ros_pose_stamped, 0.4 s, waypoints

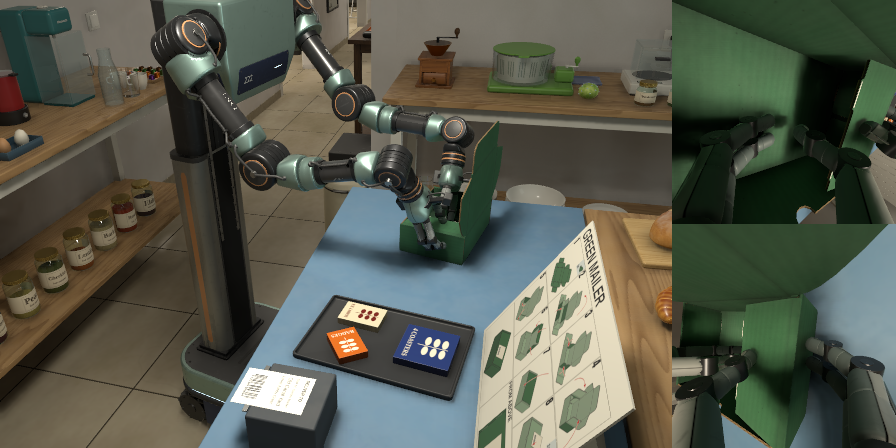R 645 -109 65, 31 46 -83, 14 -89 -44, 54, tips 0 -39 146, 12 32 147, -12 32 147. L 622 -1 27, 7 -55 -83, 9 -82 56, 20, tips 0 19 146, 12 -18 147, -12 -18 147. Base. Camera 979 -1244 734, -41 77 -48, 89 46 -3
right_pose: {position: {x: 0.6450, y: -0.1090, z: 0.0649}, orientation: {x: -0.956, y: -0.030, z: -0.172, w: 0.236}}
right_gripper: {position: 0.0536}
right_thumb: {thumb_x: 0.0000, thumb_y: -0.0387, thumb_z: 0.1457}
right_index: {index_x: 0.0115, index_y: 0.0317, index_z: 0.1470}
right_middle: {middle_x: -0.0115, middle_y: 0.0321, middle_z: 0.1470}
left_pose: {position: {x: 0.6223, y: -0.0009, z: 0.0270}, orientation: {x: 0.955, y: 0.054, z: 0.020, w: 0.291}}
left_gripper: {position: 0.0199}
left_thumb: {thumb_x: 0.0000, thumb_y: 0.0190, thumb_z: 0.1456}
left_index: {index_x: 0.0115, index_y: -0.0180, index_z: 0.1470}
left_middle: {middle_x: -0.0115, middle_y: -0.0179, middle_z: 0.1469}
base: {forward: 0.0000, left: 0.0000, turn_left: 0.000}

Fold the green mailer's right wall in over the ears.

right_pose: {position: {x: 0.6498, y: -0.1103, z: 0.0360}, orientation: {x: -0.977, y: -0.009, z: -0.171, w: 0.124}}
right_gripper: {position: 0.0413}
right_thumb: {thumb_x: 0.0000, thumb_y: -0.0314, thumb_z: 0.1441}
right_index: {index_x: 0.0115, index_y: 0.0250, index_z: 0.1453}
right_middle: {middle_x: -0.0115, middle_y: 0.0251, middle_z: 0.1454}
left_pose: {position: {x: 0.6207, y: 0.0007, z: 0.0161}, orientation: {x: 0.955, y: 0.055, z: 0.016, w: 0.290}}
left_gripper: {position: 0.0344}
left_thumb: {thumb_x: 0.0000, thumb_y: 0.0193, thumb_z: 0.1457}
left_index: {index_x: 0.0115, index_y: -0.0311, index_z: 0.1502}
left_middle: {middle_x: -0.0115, middle_y: -0.0327, middle_z: 0.1496}
base: {forward: 0.0000, left: -0.0001, turn_left: 0.000}
